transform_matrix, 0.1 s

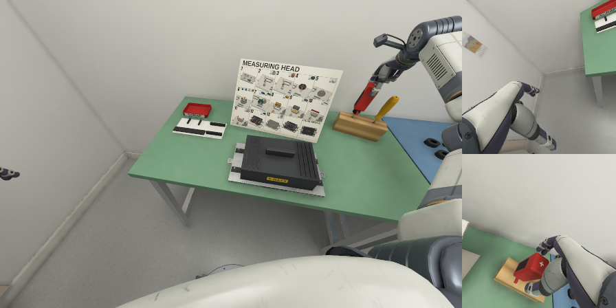R 588 -713 210, 1 0 -100, 75 -66 0, 72, tips 15 4 125, 24 90 125, 6 90 125, -10 40 66, -21 39 60. L 395 455 188, 0 1 -100, -98 -20 0, 96, tips 15 12 123, 23 -106 124, 7 -106 126, -10 -41 66, -22 -39 59. Base. Head -13 49. Camera 126 -18 507, 64 -15 -76, -23 -97 0
right matrix: 0.663 0.748 0.005 0.588 0.748 -0.663 -0.001 -0.713 0.003 0.004 -1.000 0.210; gripper: 0.072; thumb: 0.015 0.004 0.125; index: 0.024 0.090 0.125; middle: 0.006 0.090 0.125; ring: -0.010 0.040 0.066; little: -0.021 0.039 0.060
left matrix: 0.205 -0.979 -0.001 0.395 -0.979 -0.205 0.008 0.455 -0.008 -0.001 -1.000 0.188; gripper: 0.096; thumb: 0.015 0.012 0.123; index: 0.023 -0.106 0.124; middle: 0.007 -0.106 0.126; ring: -0.010 -0.041 0.066; little: -0.022 -0.039 0.059
base: 0.000 0.000 0.000
head: -0.228 0.856

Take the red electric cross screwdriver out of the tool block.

right matrix: 0.663 0.749 0.006 0.588 0.749 -0.663 0.000 -0.713 0.004 0.005 -1.000 0.188; thumb: 0.015 0.003 0.125
left matrix: 0.205 -0.979 -0.001 0.395 -0.979 -0.205 0.008 0.455 -0.008 0.000 -1.000 0.188; little: -0.021 -0.039 0.059
